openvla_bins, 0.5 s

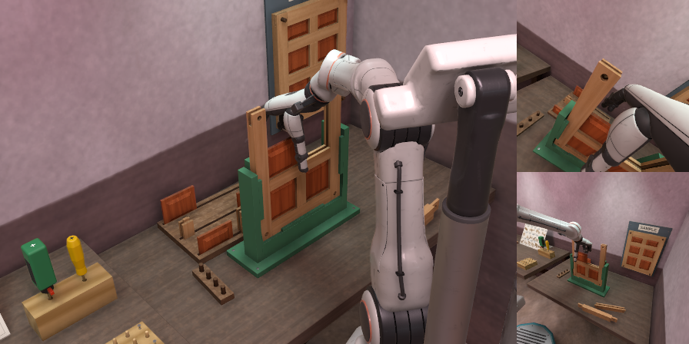R 53 -50 1567, -6 83 55, -69 -43 58, 136, tips 21 -13 176, 34 144 178, 9 146 178, -14 57 94, -30 56 84. Base. Camera 1133, -5 -83 -55

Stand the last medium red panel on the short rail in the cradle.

128 117 121 128 128 128 255 128 128 128 128 128 128 128 128 128 128 128 128 128 128 128 128 128 128
